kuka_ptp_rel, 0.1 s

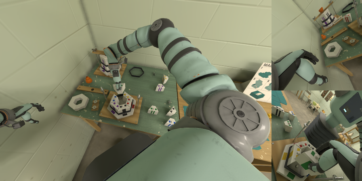R joints 101 41 -120 71 -56 95 17, 459 -165 185, 0 0 -100, -93 37 0, 31, tips 13 17 104, 17 60 105, 4 61 105. L joints 30 57 -23 114 76 -84 47, 487 261 191, 0 0 -100, -94 34 0, 50, tips 13 -8 105, 17 -71 106, 4 -71 105. Torso joints 303. Base. Head -33 50. Camera 93 -40 644, 49 -35 -80, -54 -84 4

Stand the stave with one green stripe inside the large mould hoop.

R: PTP_REL {A1 -0.86, A2 -1.18, A3 -0.19, A4 -1.10, A5 -0.68, A6 0.25, A7 -1.43}
R: GRIP(15.6)
L: GRIP(51.1)
